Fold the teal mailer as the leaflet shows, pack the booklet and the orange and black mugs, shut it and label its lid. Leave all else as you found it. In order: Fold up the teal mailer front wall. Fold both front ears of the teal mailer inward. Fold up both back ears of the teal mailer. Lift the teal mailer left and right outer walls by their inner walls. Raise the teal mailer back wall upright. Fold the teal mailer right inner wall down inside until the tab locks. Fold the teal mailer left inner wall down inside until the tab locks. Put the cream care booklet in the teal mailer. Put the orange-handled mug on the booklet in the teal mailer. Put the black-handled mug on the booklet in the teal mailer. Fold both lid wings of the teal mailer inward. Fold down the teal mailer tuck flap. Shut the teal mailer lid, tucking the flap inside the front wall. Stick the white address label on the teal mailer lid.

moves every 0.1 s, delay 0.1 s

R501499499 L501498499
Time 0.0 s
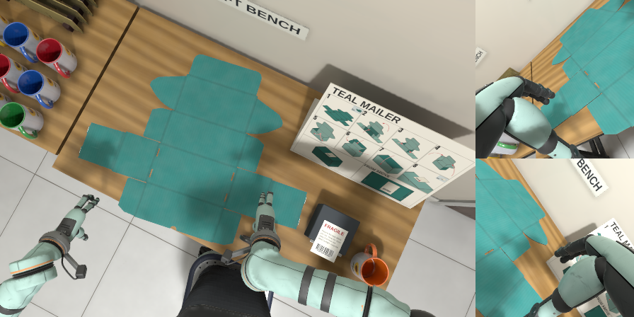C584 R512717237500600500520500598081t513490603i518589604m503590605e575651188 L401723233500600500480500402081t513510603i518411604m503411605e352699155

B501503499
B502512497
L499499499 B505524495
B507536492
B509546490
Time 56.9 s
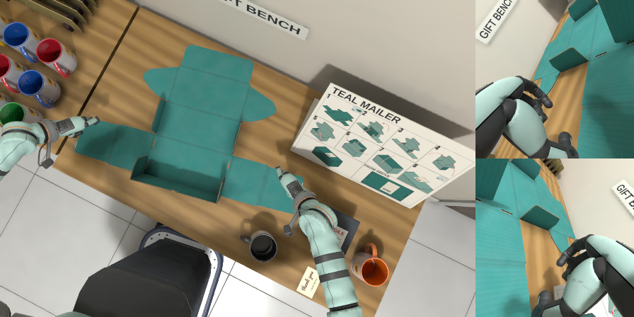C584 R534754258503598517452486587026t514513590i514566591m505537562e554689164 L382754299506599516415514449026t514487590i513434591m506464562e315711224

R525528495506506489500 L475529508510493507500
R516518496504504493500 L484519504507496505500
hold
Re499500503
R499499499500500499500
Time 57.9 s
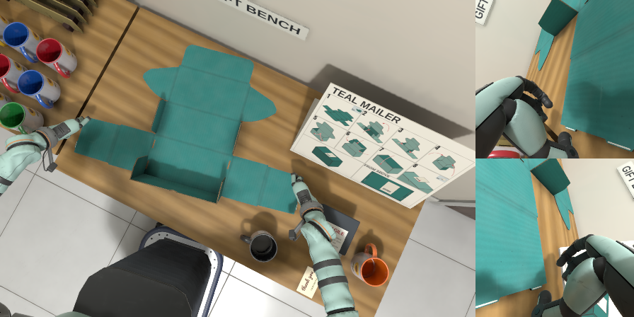C584 R546767256521595525458486590026t514513590i514566591m505537562e553694161 L371767303494595531419513444026t514487590i513434591m506464562e314716217

R500506499500501500500 L498506500
R499512499 L497512501
R499513499 L498514501
R498511499 L499512500
R496506500 L502506499
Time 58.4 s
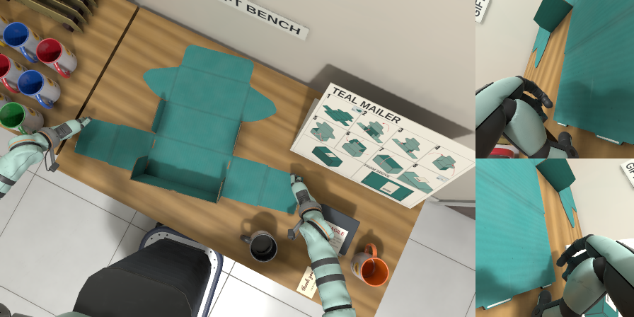C584 R546772256521595524459486590026t514513590i514566591m505537562e552697161 L370772304494595532419514444026t514487590i513434591m506464562e315718217

R494501500 L506500497
R493499500 L507499497
R493498501 L507498498
R494495502 L505495498t502500500
R495490501t503501500 L504491498t504499500
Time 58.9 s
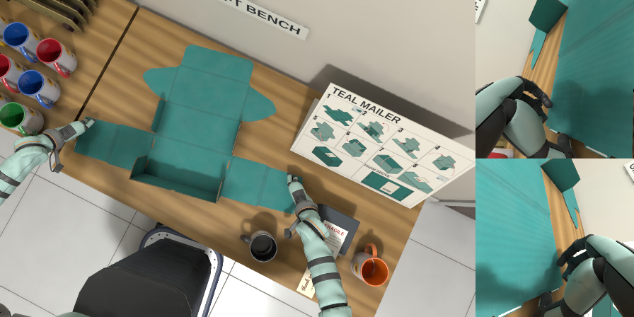C584 R543773256521595524459486590027t511512590i514566591m505537562e551700161 L372773303494595532418513444027t512488591i513434591m506464562e317720217

R495485501 L504486498t505498499
R495482500t506502499 L504482498t505497499
R494478501t507503499 L505478498
R493475501 L507475497t506496498
R492477502t508504498 L508477497
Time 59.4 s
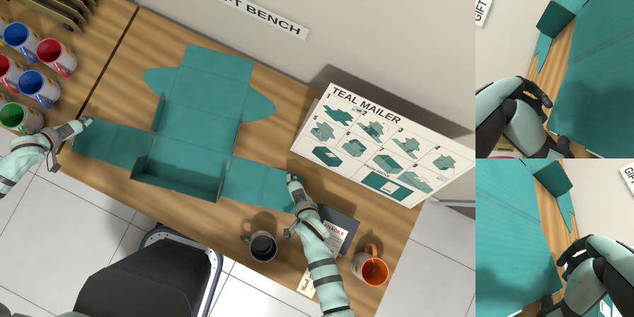C584 R542766257521595524458486590028t510511591i514566591m505537562e553696160 L373766303494595532418513444027t511489591i513434591m506464562e315717218

R492482502t508504498 L507481498t507496498
R494490501 L506489499
R496496501 L504496499t507498498
Rt508502498 Lt507498499
hold
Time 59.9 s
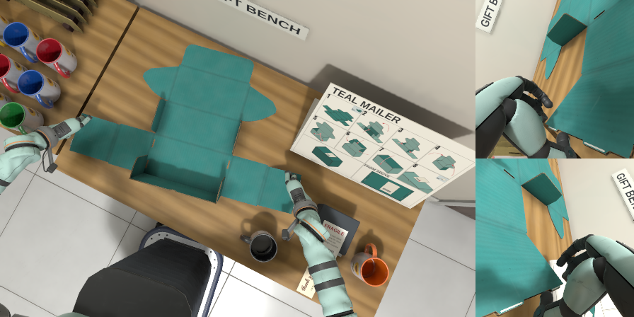C584 R540759257521595524458486590025t512514590i514566591m505537562e554693159 L375759302494595532418513444025t512486590i513434591m506464562e314714219

R496498501t508502499 L503498499t507499499
R492491502t508501499 L507491498
R487482504 L512482496
R479473506 L520472494
R473466507 L526465492t504500500
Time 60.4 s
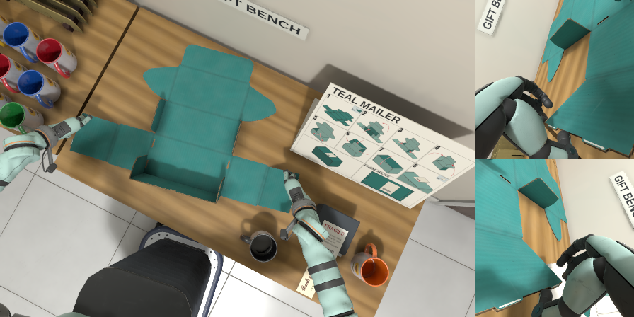C584 R538755258521595524458486590024t515514590i514566591m505537562e554691160 L378755302494595532418513444024t515485590i513434591m506464562e314713220

R468463508t503499500 L531463490t501501500
R465464508t496498501 L534464489500500499500
R463466509499500502500t494498501 L537467489498500498500t496502501
R460470510498500505500 L540470488496500497500t496501501
R458475511497500507500t497499501 L542475488495500496500t496501501e526500524
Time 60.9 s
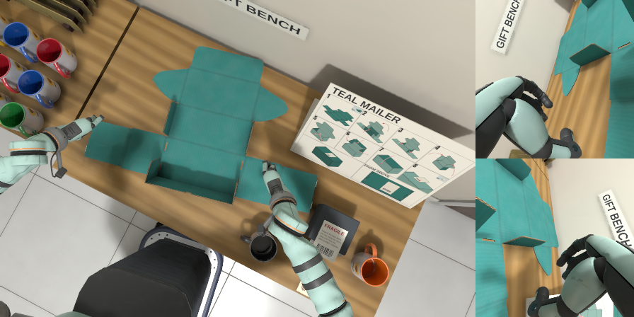C584 R520737263520595524459486590025t517513590i514566591m505537562e553688166 L395737297495595531419514443025t518486590i513434591m506464562e319710229

R456479511497499508500t498500500e490497530 L543479488493501495500e529502523
R454483512497499508500 L545482487493501494500
R454486512496500508500t499500500 L546486486493500494500t499500500
R454491511496500509500 L546492486492500494500
R455495511497499509500 L544495487492501495500
